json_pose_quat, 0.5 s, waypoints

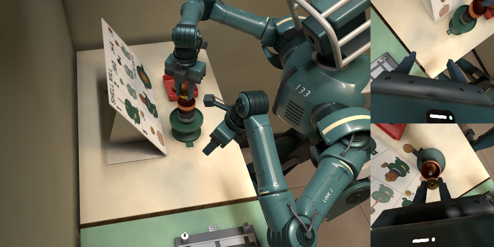R 419 -90 1011, 1 1 -100, -84 54 0, 28. L 368 123 1027, 27 -31 -91, -74 -68 1, 78. Base. Camera 581 836 1894, -12 -67 -73, -99 17 0
{"right": {"position": [0.419, -0.090, 1.011], "rotation": [0.005, -0.477, 0.879, 0.001], "gripper": 0.028}, "left": {"position": [0.368, 0.123, 1.027], "rotation": [0.087, 0.895, -0.393, 0.191], "gripper": 0.078}, "base": [0.000, 0.000, 0.000]}

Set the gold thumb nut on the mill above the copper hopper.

{"right": {"position": [0.410, -0.103, 1.004], "rotation": [0.005, -0.476, 0.879, 0.000], "gripper": 0.014}, "left": {"position": [0.368, 0.124, 1.027]}}
